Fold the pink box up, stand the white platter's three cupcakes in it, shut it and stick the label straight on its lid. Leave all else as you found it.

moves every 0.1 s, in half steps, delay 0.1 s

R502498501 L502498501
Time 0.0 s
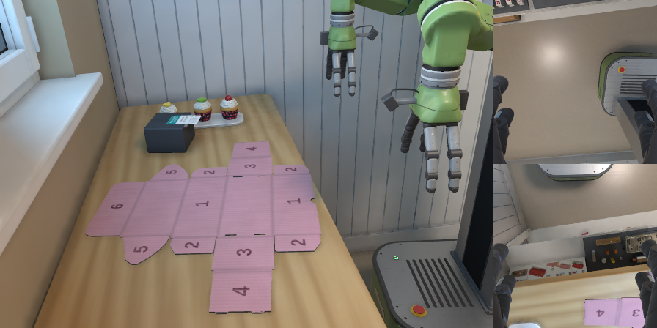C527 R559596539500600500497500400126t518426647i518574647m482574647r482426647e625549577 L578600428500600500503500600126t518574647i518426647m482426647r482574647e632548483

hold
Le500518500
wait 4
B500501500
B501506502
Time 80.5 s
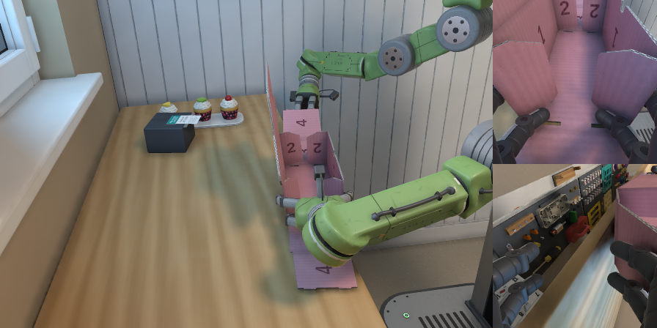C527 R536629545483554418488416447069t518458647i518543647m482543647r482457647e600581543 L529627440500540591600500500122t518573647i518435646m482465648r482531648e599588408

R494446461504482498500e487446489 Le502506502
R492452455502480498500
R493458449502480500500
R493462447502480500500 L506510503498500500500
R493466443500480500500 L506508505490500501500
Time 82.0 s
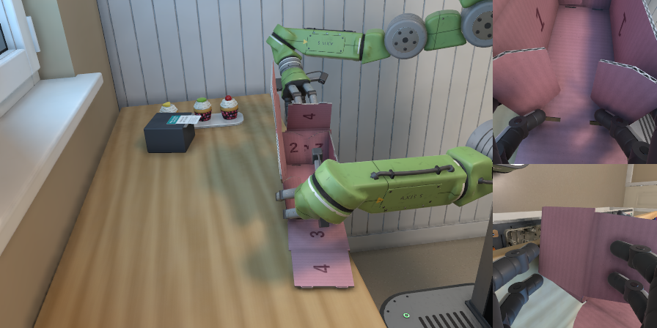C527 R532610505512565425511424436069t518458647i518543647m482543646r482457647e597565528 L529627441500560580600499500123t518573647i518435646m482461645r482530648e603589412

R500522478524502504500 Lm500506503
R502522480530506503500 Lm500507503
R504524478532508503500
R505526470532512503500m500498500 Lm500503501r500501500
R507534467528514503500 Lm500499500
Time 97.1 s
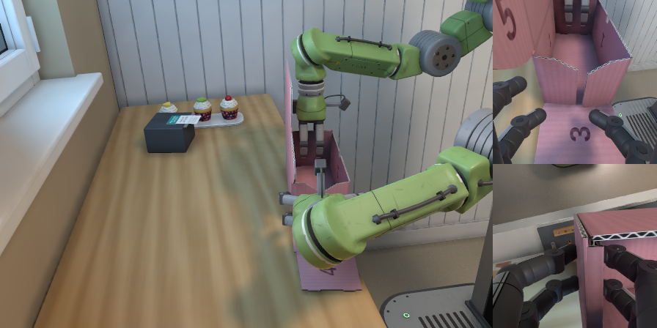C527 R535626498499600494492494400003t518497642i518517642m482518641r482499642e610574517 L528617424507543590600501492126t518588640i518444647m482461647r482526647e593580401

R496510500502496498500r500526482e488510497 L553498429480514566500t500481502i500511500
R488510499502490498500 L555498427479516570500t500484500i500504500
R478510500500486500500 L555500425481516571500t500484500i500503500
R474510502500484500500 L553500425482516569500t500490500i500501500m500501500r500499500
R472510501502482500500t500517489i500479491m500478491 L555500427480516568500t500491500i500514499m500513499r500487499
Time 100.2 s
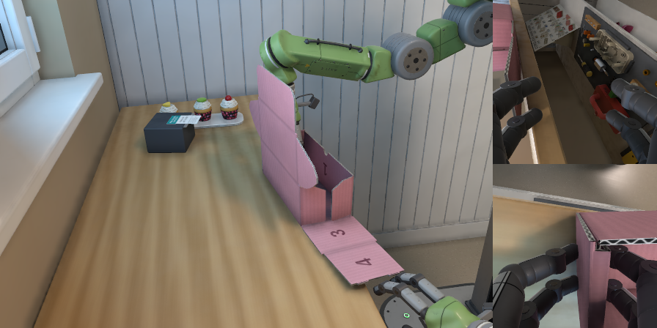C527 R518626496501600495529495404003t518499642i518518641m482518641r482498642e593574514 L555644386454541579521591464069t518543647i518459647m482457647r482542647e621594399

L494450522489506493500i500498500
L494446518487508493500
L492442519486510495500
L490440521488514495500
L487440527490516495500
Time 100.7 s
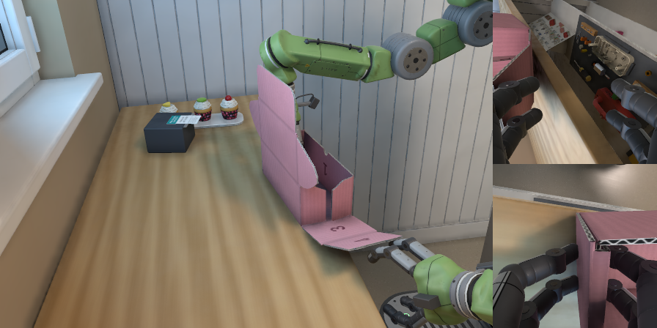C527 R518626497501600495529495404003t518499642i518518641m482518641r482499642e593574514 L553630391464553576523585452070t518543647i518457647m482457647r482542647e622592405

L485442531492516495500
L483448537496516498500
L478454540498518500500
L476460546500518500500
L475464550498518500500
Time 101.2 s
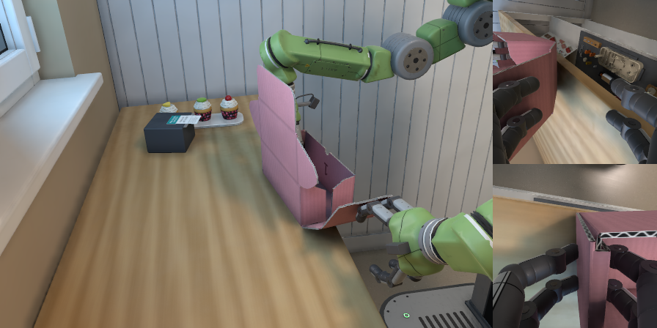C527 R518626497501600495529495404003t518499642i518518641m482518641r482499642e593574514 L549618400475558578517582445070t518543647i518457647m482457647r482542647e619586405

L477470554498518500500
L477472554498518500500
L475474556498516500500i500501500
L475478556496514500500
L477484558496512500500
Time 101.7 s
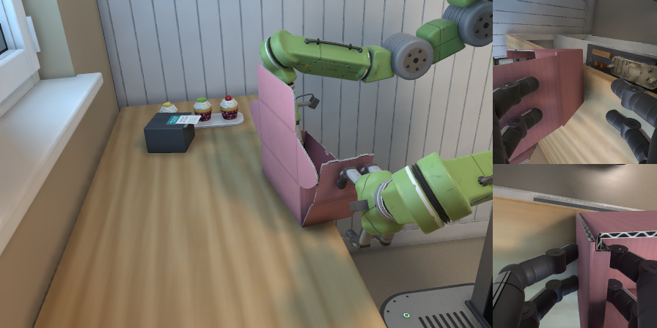C527 R518626497501600495529495404003t518499642i518518641m482518641r482499642e593574514 L542610415489560579508580441071t518543647i518457647m482457647r482542647e613581407

L477490558496510500500
L479496554496508500500m500499500
L483502549494506499500
L488510539490504501500
L491518529486500501500
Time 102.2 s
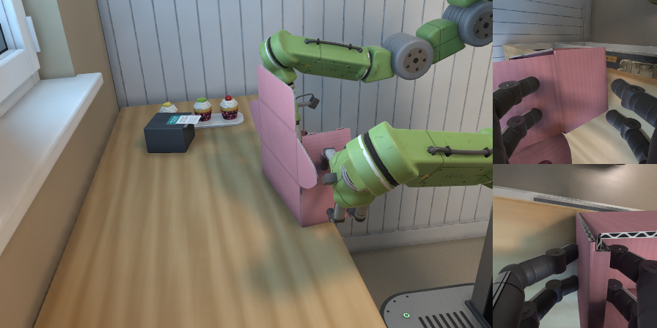C527 R518626497501600495529495404003t518499642i518518641m482518641r482499642e593574514 L537609427495563577505577437070t518543647i518457647m482457647r482542647e610582410

L494522524480498498500
L496522522474496498500
L498522522470494497500m500503500
L498524524468492497500m500504500
L497526528470488495500
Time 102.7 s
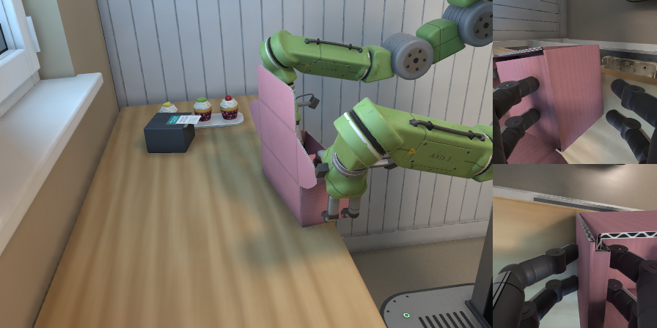C527 R518626497501600495529495404003t518499642i518518641m482518641r482499642e593574514 L536615432493578562508563423071t518543647i518457646m482456646r482542647e611585414

L497526530474486496500
L498518520484490499500
hold
L502502500
L502500500498500500500i500503501
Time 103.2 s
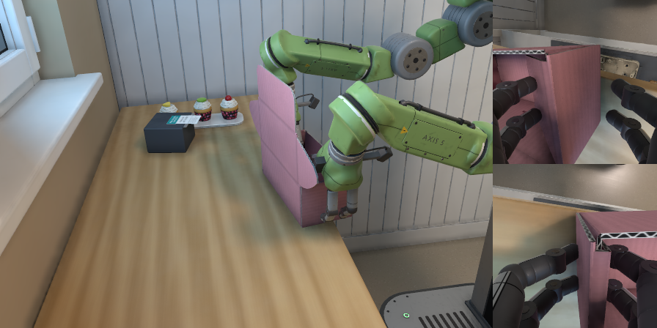C527 R518626497501600495529495404003t518499642i518518641m482518641r482499642e593574514 L535619437491586550515551415072t518543647i518455646m482457646r482542647e613588418

Lm500501501
Rt500516490i500479492m500477490r500527481 Li500504501
Lt500497500i500501500m500503500r500497500
L500504500496498500500t500495500i500500499m500505500r500495500
L502506502490498497500m500500499
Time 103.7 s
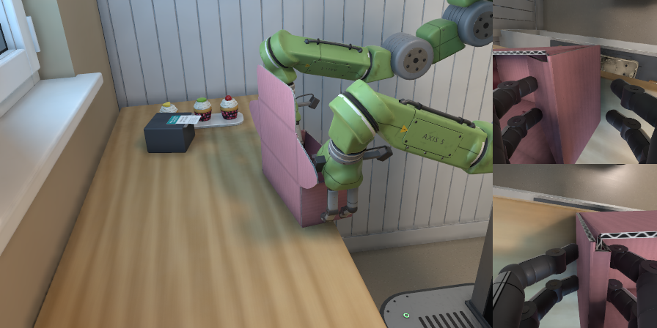C527 R518626497501600495529495404003t518499642i518518641m482518641r482499642e593574514 L535619437491587549515550415070t518542647i518456647m482458647r482542647e613588418

L502506504488496497500t500495500m500499500r500495500
L500506504488496497500t500495500r500495500
L500506502488496497500t500495500i500500501r500495500
L502506502488496497500t500495500r500495500
L502506502488496497500t500495500r500495500
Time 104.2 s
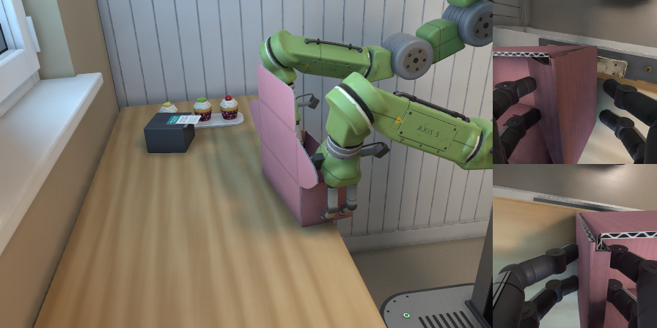C527 R518626497501600495529495404003t518499642i518518641m482518641r482499642e593574514 L535621437492591540519541411064t518534647i518454646m482456647r482534647e613587419

L502506504486496497500t500495500r500495500
L500504504486496497500t500494500i500501500r500494500
L500504504488496497500t500494500i500500499r500494500
L500506502488496497500t500494500i500500499r500494500
L502506502488496497500t500494500i500499500r500494500
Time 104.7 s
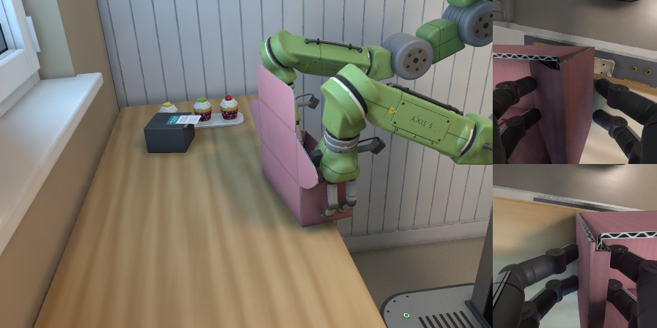C527 R518626497501600495529495404003t518499642i518518641m482518641r482499642e593574514 L535622438493595530524530408056t518526647i518454646m482456647r482527647e613587421

L502506502488496497500t500494500i500500501m500501500r500494500
L502506504488496497500t500494500m500501500r500494500
L500506504488496497500t500494500m500501500r500494500
L500506504488496499500t500497500m500501500r500494500
L500504502496498500500t500498499r500498499
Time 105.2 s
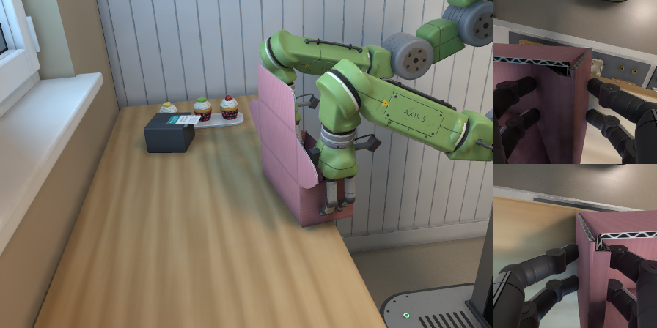C527 R518626497501600495529495404003t518499642i518518641m482518641r482499642e593574514 L535624438495598519527520406049t518519647i518454647m482456646r482519647e612587422

L502502500504500500500t500487495i500518498m500519498r500483493
L502502500508500501500t500477489i500536493m500537492r500469484
L502500500510500503500t500470484i500546486m500547485r500460476
L500496504510500505500i500531490m500533489r500465478
L499496508510500505500t500478487i500522492m500525491r500469480
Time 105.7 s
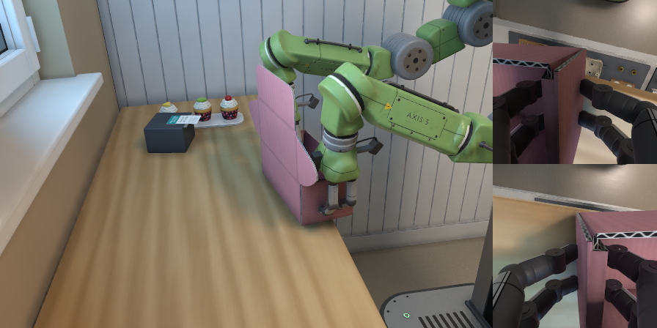C527 R518626497501600495529495404003t518498642i518518641m482517641r482498642e593574514 L536624437493597522528523407009t518507643i518482642m482482642r482507642e613587422

L497496510512500503500t500482489i500513496m500516494r500473482
Rt500518488i500481493m500480493r500528480 L497496510512500503500t500485491i500515495m500516494
L497496510512500503500i500515494m500517493r500475484
L499496510512500503500
hold
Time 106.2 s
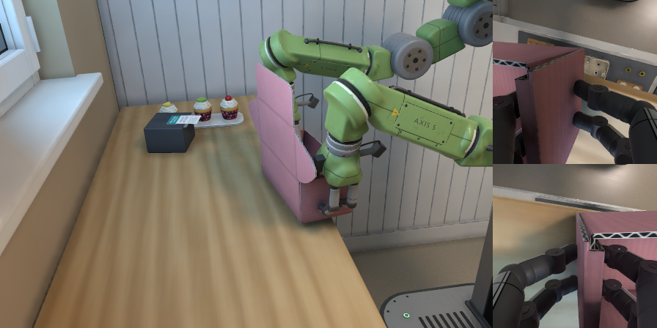C527 R518626497501600495529495404003t518498642i518517641m482517642r482498642e593574514 L536624436492596528528529409005t518505641i518484642m482484642r482505641e614588421

hold
L497498512504502502500
hold
hold
L499498512496500500500
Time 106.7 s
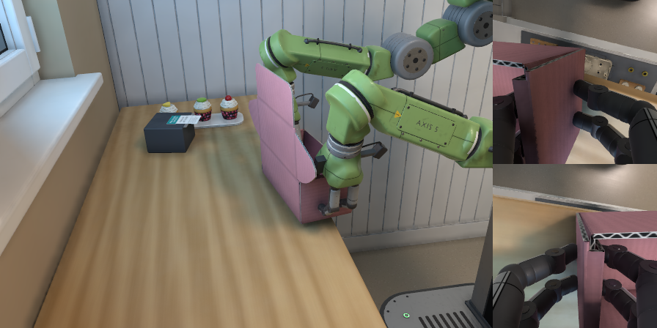C527 R518626497501600495529495404003t518498642i518517641m482517642r482498642e593574514 L536624437491595530527531409005t518504641i518484642m482483642r482505641e615588421

L499502512488500497500
L497504512486502495500
L497502512484502495500
Ri500480493m500479492 L497502512484500497500
L497502512484500497500
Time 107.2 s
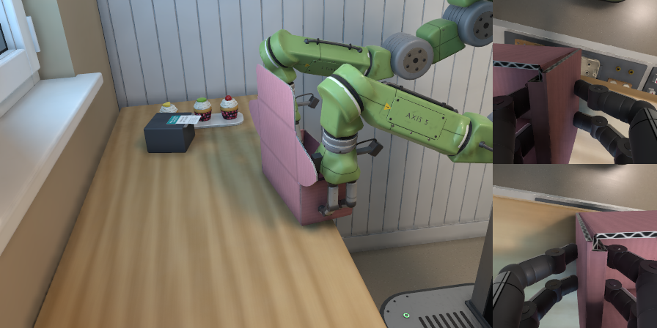C527 R518626497501600495529495404003t518498642i518517641m482517642r482498642e593574514 L536625437495598517528518406004t518505641i518485642m482484642r482504641e613587422

L497504512484500495500
R505510494500500498500 L497504512484500495500
L499504512490500497500
hold
hold
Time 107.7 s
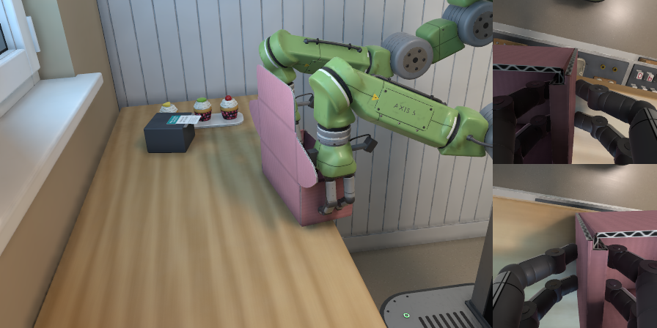C527 R518626497501600495528495404003t518498642i518517642m482517642r482498642e592573514 L536626437499600504529505404004t518505642i518485641m482485641r482505641e610586425

R504498496 L499494506
R500486496 L496484500502502500500
R489484489500504500500 L475484490500506500500
R478488478500510502500 L454490478500512500500
R469496469500516502500t500517489i500479491m500478490 L435496468500516502500
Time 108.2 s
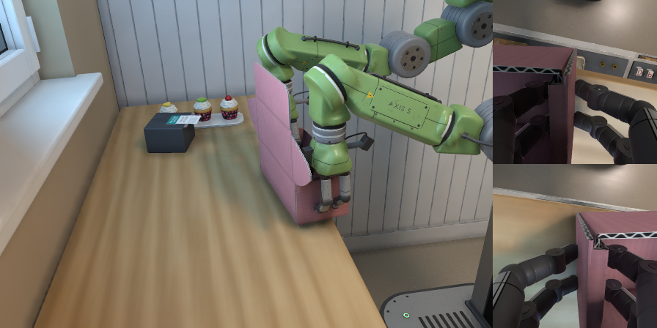C527 R517624496502600496526495404003t518498642i518518642m482517642r482498642e591572514 L532624435499600505526505404004t518505642i518485641m482485641r482504641e608584424

R463498464500518500500 L425498463502518502500
R463496466500516500500 L427496465502516502500
R471496471498514502500 L438496472500514502500
R484496482 L463496485500510502500
hold
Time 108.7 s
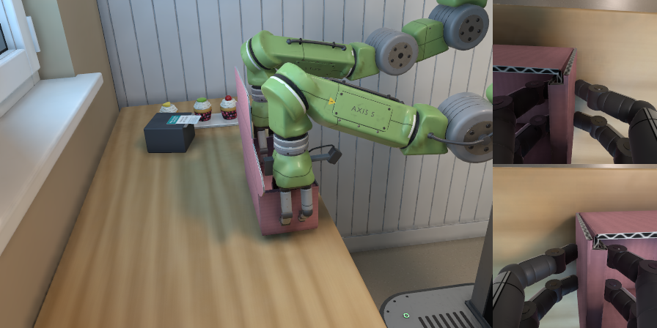C527 R508624489501600495512495401003t518498642i518518642m482517642r482498642e582569510 L515624426500600505512505401004t518504642i518485641m482484641r482504641e590580422

R502496496500500502500
hold
B501499501
B505493510
B512482527
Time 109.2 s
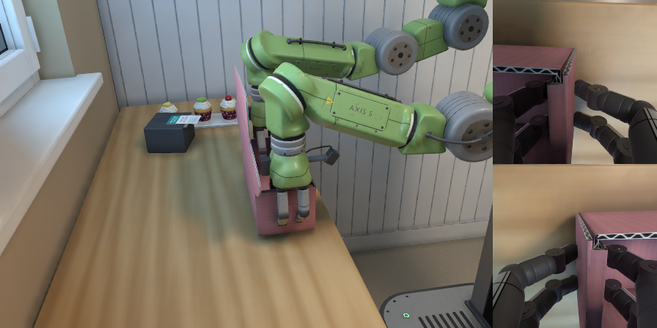C527 R508624489501600495512495401003t518498642i518518642m482517642r482498642e582569510 L515624426499600505512505401004t518504642i518485642m482484641r482504641e590580422

B521470546
B527461558
B530458562
B528461558
B522469547
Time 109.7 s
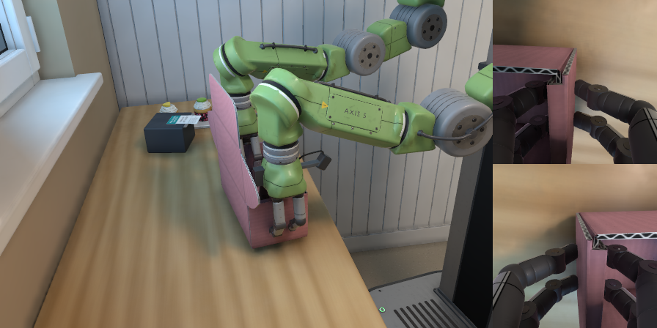C527 R492625479502600495530495405003t518498642i518518642m482517642r482498642e564569512 L510624418499600505530505405004t518504642i518485642m482484641r482504641e586580427

Li500515494m500517493r500477485 B513481529
hold
hold
hold
R503496499
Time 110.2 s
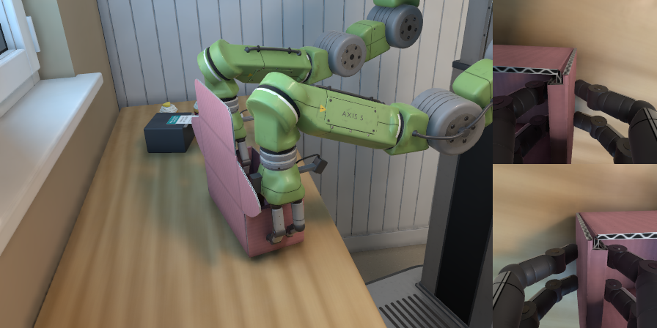C527 R487624473502600496537495407003t518498642i518518642m482517642r482498642e554569512 L510624414498600505537505407004t518504642i518485641m482484641r482504641e584580429

hold
hold
hold
hold
hold
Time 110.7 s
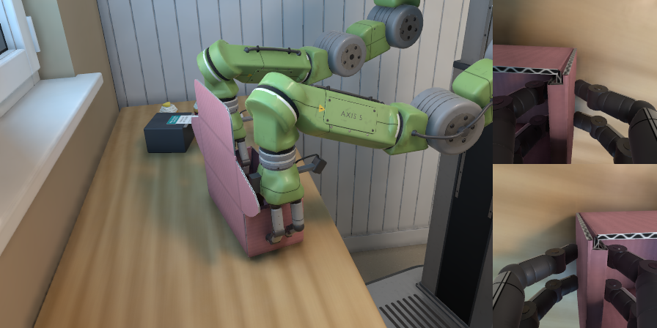C527 R487624474502600495536495407003t518498642i518518642m482517642r482498642e554569512 L509624414498600505536505407004t518504642i518485641m482484641r482504641e584580429

hold
R503502497500500500500 L501502503
R501508498 L499508504
R501508498t500516490r500527481 L499508504
R501504498 L499504504
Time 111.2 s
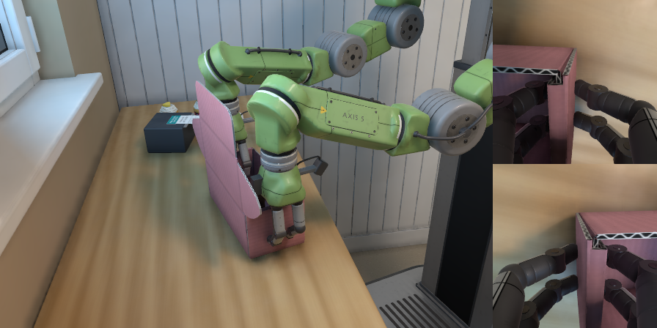C527 R487626473502600496536495407003t518498642i518518642m482517642r482498642e554569512 L510625414498600505536505407004t518504642i518485641m482484641r482504641e584580429

L501500503
hold
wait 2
E492500
E468500
E435500
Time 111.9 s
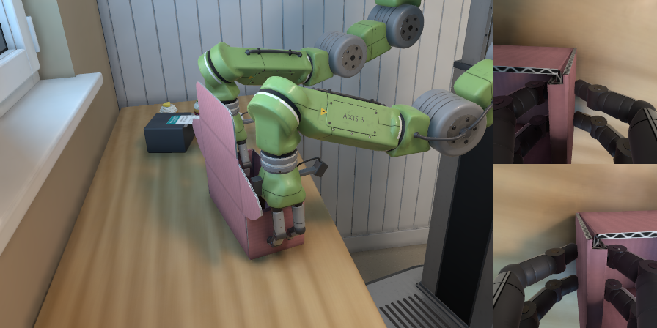C527 R487626473502600496536495407003t518498642i518517642m482517642r482498642e554570512 L510626414498600505536505407004t518504642i518485641m482484641r482504641e584581429

E408500
E400500
E416500
E447500
hold
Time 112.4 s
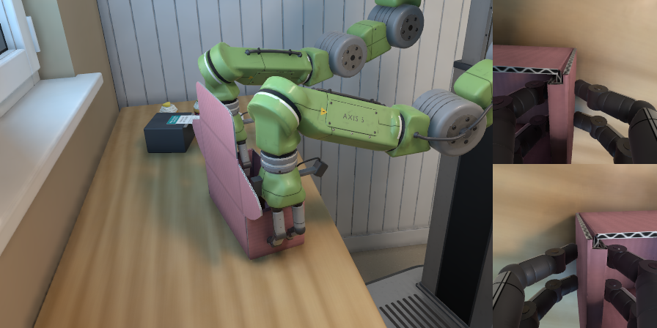C527 R487626473502600496536495407003t518498642i518517642m482517642r482498642e554570512 L510626414498600505536505407004t518504642i518485641m482484641r482504641e584581429

hold
hold
hold
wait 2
Lt500508500i500492499m500492499r500505501
Lt500518503i500489501m500489501r500510502
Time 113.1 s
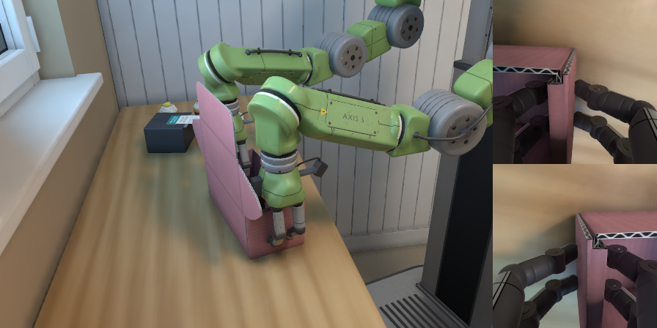C527 R487626473502600496536495407003t518498642i518517642m482517642r482498642e554570512 L510626414498600505536505407004t518504642i518485641m482484641r482504641e584581429

Lt500526507i500484504m500484504r500516506
Lt500526505i500484503m500484503r500516505
Lt500527502i500484502m500484502r500516504
Lt500525500i500483501m500483501r500517503
Lt500519500i500483500m500483500r500517502
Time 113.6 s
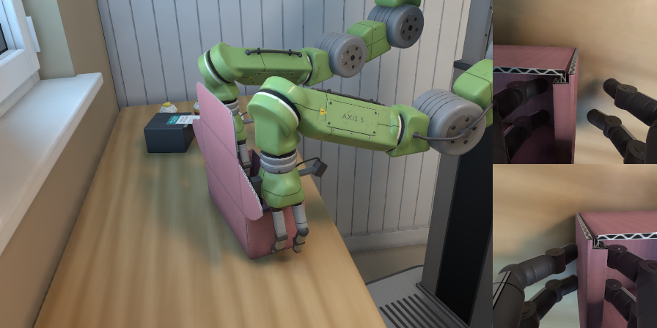C527 R487626473502600495536495407003t518498642i518518642m482517642r482498642e554570512 L509626415498600505536505407060t518540647i518464644m482464644r482524647e584581429

Lt500512500i500485500m500486500r500517501
Lt500509500i500489500m500490500r500518500
Lt500508501i500493501m500493501r500518500
Lt500507500i500495501m500495501r500518498
Lt500507500i500495501m500495501r500518497
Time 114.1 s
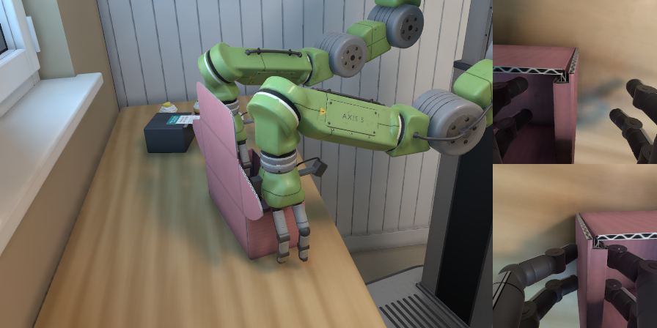C527 R487626473502600495536495407003t518498642i518518642m482517642r482498642e554570512 L509626415498600505536505407099t518560648i518445645m482446645r482550649e584581429

Lt500508499i500495501m500495501r500515497
Lt500508499i500495500m500495500
Ri500478490m500477489r500526482 Lt500508498i500495500m500495500r500507499
Lt500507498i500494500m500495500r500506499
L504498501t500506498m500495500
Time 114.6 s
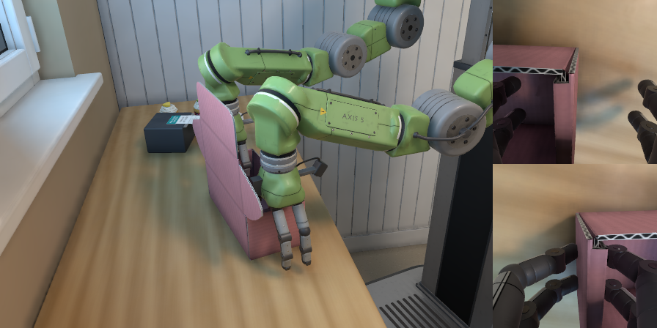C527 R487626473502600495536495407003t518498642i518517642m482517642r482498642e554570512 L509626415498600505536505407118t518571646i518438646m482439646r482568646e584581429

Lt500505499i500495500m500495500r500505499
Lt500504499i500495500m500495500r500505500
L502500500t500504499i500495500m500495500r500504500
Rt500508495i500489496m500488495r500514492 L502482500t500505498i500495499m500495500r500505499
Rt500499500i500499500m500499500r500501500 L502448500i500494499m500495499r500506498
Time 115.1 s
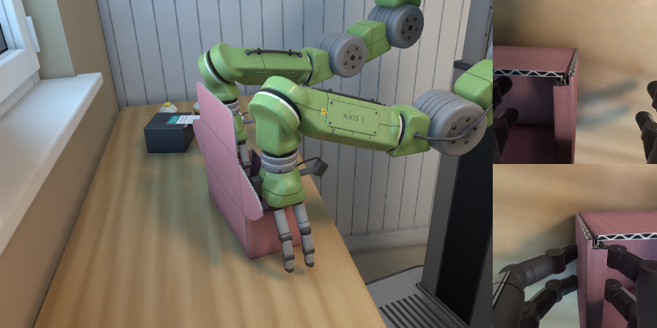C527 R487626473502600495536495407003t518498642i518517642m482517642r482498642e554570512 L510626415498600505536505407126t518579644i518429646m482430646r482575645e584581429

Ri500501500m500501500r500499500 L502422502498498500500i500494499m500495499r500506498
Rt500499500i500501500m500501500r500499500 L503414504i500495499m500494499r500505498
R502482500t500499499i500502500m500502500r500499499 L508422489498500500500i500494498m500495499
R502448498t500498499i500502500m500502500r500498499 L518436463496500501500i500494498m500495499
R501420494500498502500t500483502i500512503m500512503r500484502 L530458435494500503500m500495498
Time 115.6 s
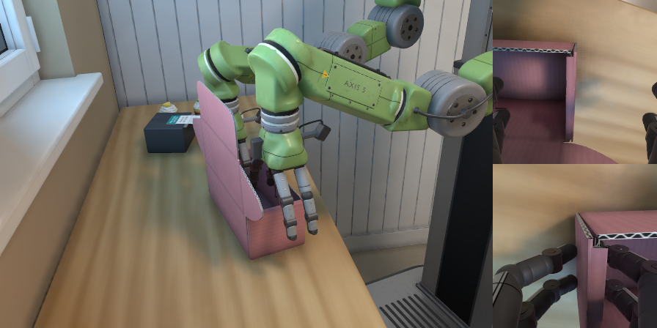C527 R487623473502600496537495407009t518495643i518520642m482520642r482495643e554569512 L511607413497600503537504407126t518583643i518421644m482422644r482582643e583572429

R501410494502498502500t500476503i500519503m500519503r500475503 L538480417493498507500
R494418515t500473504i500524504m500523504r500472504 L544496406493500509500
R479432548502500502500t500478502i500521502m500521502r500476502 L544498402491500509500
R465452584503500504500t500486501i500513501m500513501r500484501 L535500424493500505500
R454470610503500504500i500505500m500505500 L517498465
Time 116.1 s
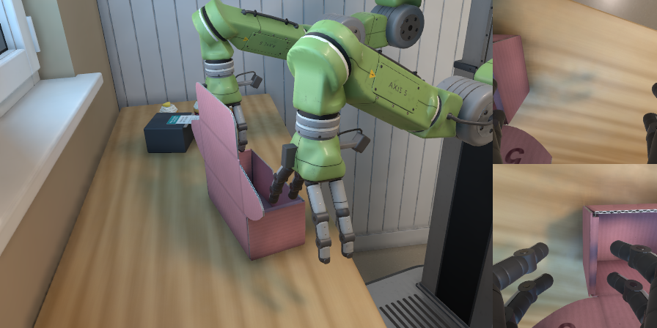C527 R484604478500600497537497407065t518464647i518545647m482545647r482465647e552559512 L520603390490599497537501407126t518583643i518417643m482418643r482582643e589573423

R453484625503502504500t500497500i500499500m500499500
R455490626503502504500i500497500m500497500
R467492627503506506500i500496500m500496500 L500498502
R485492626501514506500i500496500m500496500e501516544 Le515460508
R503496623501522508500i500495500m500495500
